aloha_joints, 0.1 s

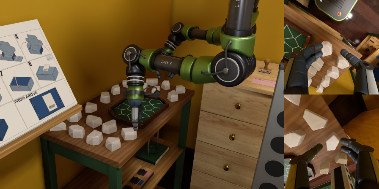R joints 22 4 79 41 -78 93, 492 -309 66, 0 0 -100, -53 -85 -1, 46, tips 0 -32 145, 12 31 146, -12 31 146. L joints -7 -11 99 -28 -108 -62, 358 221 85, 0 -12 -99, -45 89 -11, 45, tips 0 32 145, 12 -31 146, -12 -31 146. Torso joints 797. Base. Camera -119 1072 641, 43 -80 -42, -87 -49 4
[-0.119, -0.185, 1.724, -0.487, -1.887, -1.078, 0.36, 0.000, 0.032, 0.145, 0.012, -0.031, 0.146, -0.012, -0.031, 0.146, 0.382, 0.075, 1.376, 0.709, -1.366, 1.623, 0.37, 0.000, -0.032, 0.145, 0.012, 0.031, 0.146, -0.012, 0.031, 0.146, 0.797, 0.000, 0.000, 0.000]

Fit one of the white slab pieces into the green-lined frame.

[-0.118, -0.126, 1.639, -0.433, -1.846, -0.944, 0.36, 0.000, 0.033, 0.145, 0.012, -0.030, 0.146, -0.012, -0.030, 0.146, 0.383, 0.072, 1.381, 0.709, -1.368, 1.622, 0.37, 0.000, -0.032, 0.146, 0.012, 0.031, 0.146, -0.012, 0.031, 0.146, 0.797, 0.000, 0.000, 0.000]
